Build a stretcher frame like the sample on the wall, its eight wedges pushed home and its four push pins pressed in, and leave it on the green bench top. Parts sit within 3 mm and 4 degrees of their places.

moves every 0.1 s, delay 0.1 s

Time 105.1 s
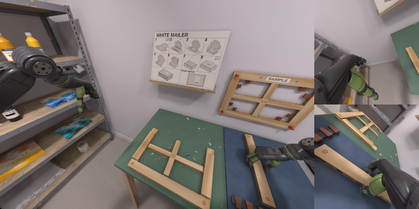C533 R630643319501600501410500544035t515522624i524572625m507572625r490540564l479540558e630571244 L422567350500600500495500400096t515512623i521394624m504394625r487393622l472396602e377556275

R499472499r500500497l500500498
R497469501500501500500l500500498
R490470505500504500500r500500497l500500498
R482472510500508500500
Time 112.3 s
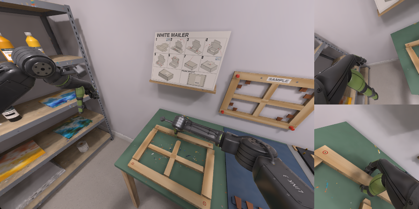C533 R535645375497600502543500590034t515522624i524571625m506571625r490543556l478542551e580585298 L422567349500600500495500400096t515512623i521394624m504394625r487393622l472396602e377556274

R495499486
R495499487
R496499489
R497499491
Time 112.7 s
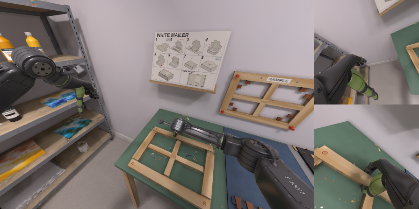C533 R532645370497600502543500590034t515522624i524571625m506571625r490543556l478542551e582586297 L422567349500600500495500400096t515512623i521394624m504394625r487393622l472396602e377556274

hold
R500499498
hold
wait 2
Rt500511498i499495499m500494499
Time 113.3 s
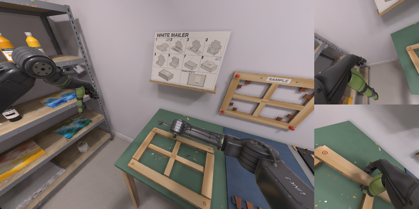C533 R531645368497600501543500590034t515522624i524571625m506571625r490543556l478542551e582587296 L422567349500600500495500400096t515512623i521394624m504394625r487393622l472396602e377556274

Rt499500500i500499500m500499500
Rt500498500i500502500m500502500
Rt500497500i500505500m500504500
Rt500495500i500507500m500507500r500499502l500499501
Ri500505500r500496504l501497503
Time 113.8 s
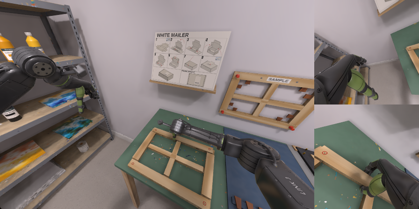C533 R532645368497600501543500590040t515518625i524573625m506573625r490543556l478542551e582587296 L422567349500600500495500400096t515512623i521394624m504394625r487393622l472396602e377556274

Rt500497500r500499505l500499504
Rr500499503l501499506
Rt500501500r500501505l501499505
Rl501499504
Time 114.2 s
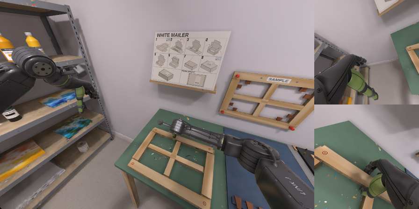C533 R531645368497600501543500590049t515515625i524578625m506579625r490541560l478540555e582587296 L422567349500600500495500400096t515512623i521394624m504394625r487393622l472396602e377556274

hold
Rr500500502l500500501
R500495499
R500487499
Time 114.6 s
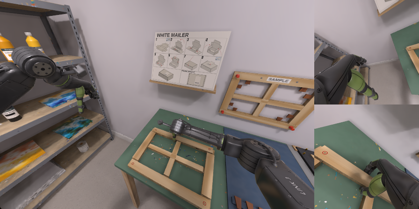C533 R531645368497600501543500590048t515515625i524578625m506579625r490541565l479539559e582587296 L422567349500600500495500400096t515512623i521394624m504394625r487393622l472396602e377556274

R501482499r500499501
R502482498
R501487499
Re500494502
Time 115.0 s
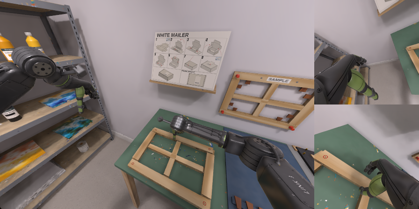C533 R531638368497600502543500590048t515515625i524578625m506579625r490540566l478539559e583584297 L422567349500600500495500400096t515512623i521394624m504394625r487393622l472396602e377556274

R501498499
hold
hold
hold
R501490499
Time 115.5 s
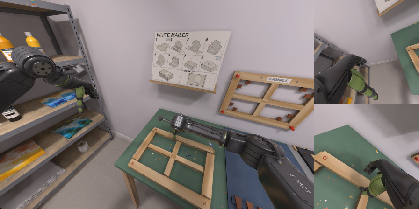C533 R531637368497600501543500590048t515515625i524578625m506579625r490540566l478539559e583583297 L422567349500600500495500400096t515512623i521394624m504394625r487393622l472396602e377556274

R501481499
R500477499
R500481499
R501488499
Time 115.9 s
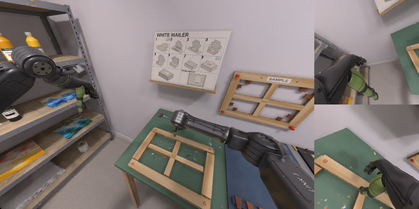C533 R531630368497600502543500590048t515515625i524578625m506579625r490540566l478539559e584580298 L422567349500600500495500400096t515512623i521394624m504394625r487393622l472396602e377556274

hold
R501499499
hold
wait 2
B501502495
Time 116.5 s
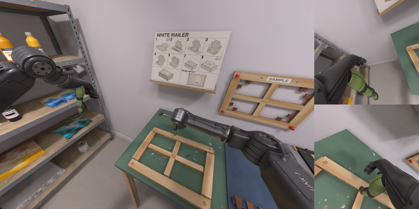C533 R531628368497600501543500590048t515515625i524578625m506579625r490540566l478539559e584579298 L422567349500600500495500400096t515512623i521394624m504394625r487393622l472396602e377556274

B503508481
B505516463
B507522450
B509523446
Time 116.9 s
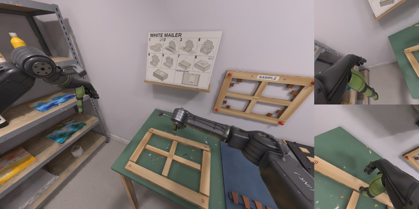C533 R531628368497600501543500590048t515515625i524578625m506579625r490540566l478539559e583579300 L422567350500600500495500400096t515512623i521394624m504394625r487393622l472396602e376556272

B508521450
B506516463
B503508482
hold
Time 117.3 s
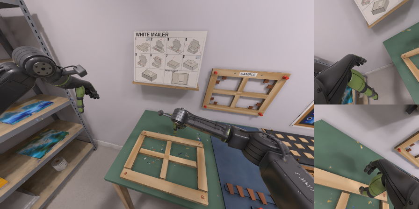C533 R532629368497600501543500590048t515515625i524578625m506579625r490540566l478539559e585579298 L423567349500600500495500400096t515512623i521394624m504394625r487393622l472396602e379556273

hold
hold
hold
hold
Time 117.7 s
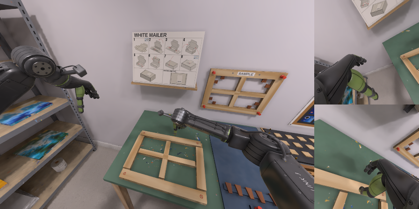C533 R531628368497600501543500590048t515515625i524578625m506579625r490540566l478539559e584579298 L422567349500600500495500400096t515512623i521394624m504394625r487393622l472396602e377556275

hold
hold
hold
hold
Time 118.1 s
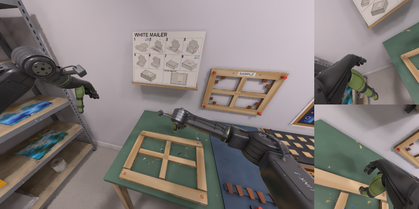C533 R531628368497600501543500590048t515515625i524578625m506579625r490540566l478539559e584579298 L422567349500600500495500400096t515512623i521394624m504394625r487393622l472396602e377556274

Rt500498500i499503501m500497499
R500499499t500491501i497511502m499484491
Rt500481500i494520500m499471475
Rt500476499i494522498m500470459
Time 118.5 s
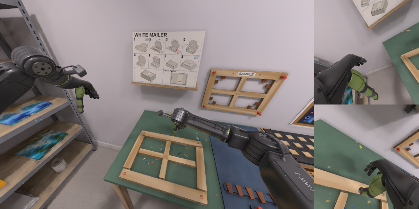C533 R531628368497600501543500590052t515510625i522586627m506568620r490540566l478539559e584579298 L422567349500600500495500400096t515512623i521394624m504394625r487393622l472396602e377556274

Rt501481498i498516497m499484464 L501499499
Ri498509498m501493475
Rt500496499i497502499m501498492
Rm501499495
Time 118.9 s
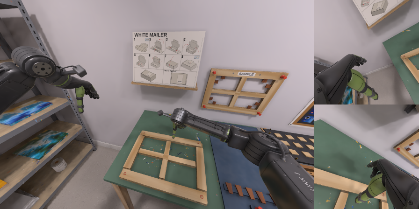C533 R531628368497600501543500590071t515489623i518605624m506544578r490540566l478539559e584579298 L422567349500600500495500400096t515512623i521394624m504394625r487393622l472396602e377556274

hold
R502499499t500503501i499497501
R509499494500497500500t500512502i500488501
R518500486500492500500i500488501
R531501478500488500500t500512500i500489497
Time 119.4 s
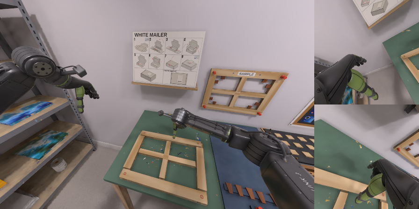C533 R533628367497600501541500591065t515491624i515599626m506544575r490540566l478539559e586579297 L422567349500600500495500400096t515512623i521394624m504394625r487393622l472396602e377556274

R539501472500485500500t500509496i500491489
R543501469500483500500t500509491i501488482
R544501468500482500500t501512483i501490485e549491458
R544501468500481500500t500509485i501490492e546487454
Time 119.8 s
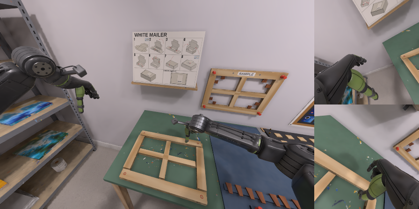C533 R548629356498600501521500598041t515507621i516581615m506544575r490540566l479539559e605579285 L422567349500600500495500400096t515512623i521394624m504394625r487393622l472396602e377556274

R544501469499481500500t501511490i501490498
R542501470499483500500t501511496i501495500
R539501472500484500500t501508499i501496500
R536501474500485500500t499501499i500498499m500500499
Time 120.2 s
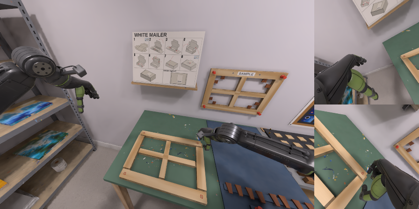C533 R566630343498600500493500600021t517520607i517570607m506544575r490540566l479539559e623573264 L422567350500600500495500400096t515512623i521394624m504394625r487393622l472396602e377556275

R534501476500486500500t499497500i500498500
R531501477500487500500t500500501
R528501479500488500500t501503501
R526501481500489500500t501504500
